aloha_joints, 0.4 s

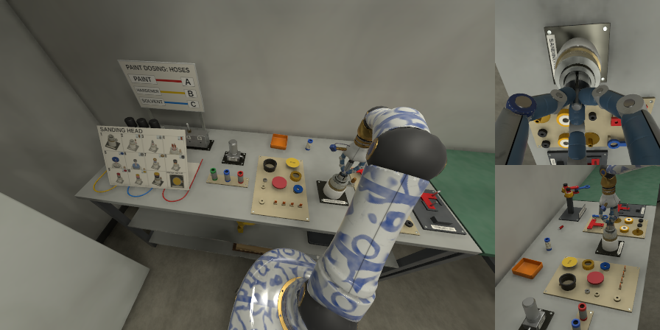R joints 18 31 -4 82 1 68 12, 538 -184 1027, -2 -2 -100, 84 -55 -1, 5, tips 0 -11 145, 8 5 144, -9 5 145. Torso joints 539. Base. Head 9 47. Camera 19 163 1563, 67 10 -73, 15 -99 0
[0.307, 0.536, -0.072, 1.431, 0.012, 1.191, 0.206, 0.03, 0.000, -0.011, 0.145, 0.008, 0.005, 0.144, -0.009, 0.005, 0.145, 0.539, 0.000, 0.000, 0.000, 0.149, 0.822]

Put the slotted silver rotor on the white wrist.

[0.307, 0.544, -0.072, 1.448, 0.013, 1.167, 0.205, 0.00, 0.000, 0.000, 0.140, -0.003, -0.002, 0.137, 0.003, -0.004, 0.137, 0.539, 0.000, 0.000, 0.000, 0.146, 0.820]
